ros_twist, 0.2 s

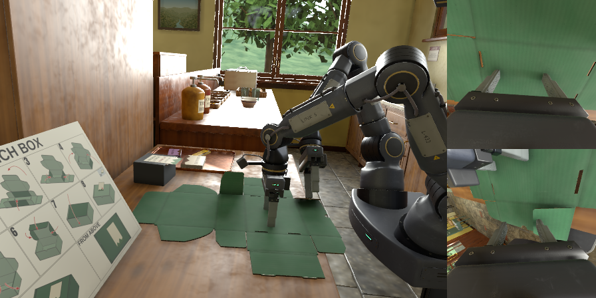R 350 31 61, 0 60 -80, 0 -80 -60, 62. L 478 99 15, 1 0 -100, 0 -100 0, 92. Base. Camera 604 945 419, 1 -97 -26, -100 -3 5

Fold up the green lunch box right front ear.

right_twist: {linear: {x: -0.002, y: 0.001, z: -0.042}, angular: {x: -0.07, y: 0.02, z: 0.00}}
right_gripper: {position: 0.063}
left_twist: {linear: {x: 0.000, y: 0.000, z: 0.000}, angular: {x: 0.00, y: 0.00, z: 0.00}}
left_gripper: {position: 0.092}
cmd_vel: {linear: {x: 0.000, y: 0.000}, angular: {z: 0.00}}
